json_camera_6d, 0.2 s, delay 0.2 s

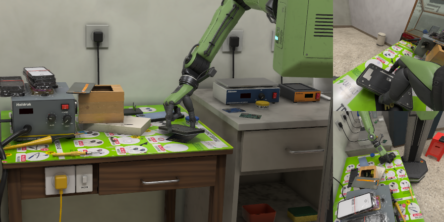R 46 50 1768, 13 99 -3, -85 9 -52, 49, tips 15 3 124, 15 89 125, 6 44 63, -11 42 56. Camera 527, 3 -97 -25
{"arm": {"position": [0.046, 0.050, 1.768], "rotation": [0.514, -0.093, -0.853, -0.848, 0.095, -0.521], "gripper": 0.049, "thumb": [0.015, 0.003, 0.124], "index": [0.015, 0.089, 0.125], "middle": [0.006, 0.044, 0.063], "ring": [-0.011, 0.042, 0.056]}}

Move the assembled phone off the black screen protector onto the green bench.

{"arm": {"position": [0.032, 0.048, 1.741], "rotation": [0.353, 0.004, -0.936, -0.935, 0.031, -0.353], "gripper": 0.033, "thumb": [0.016, 0.023, 0.124], "index": [0.016, 0.070, 0.125], "middle": [0.006, 0.045, 0.063], "ring": [-0.011, 0.043, 0.056]}}
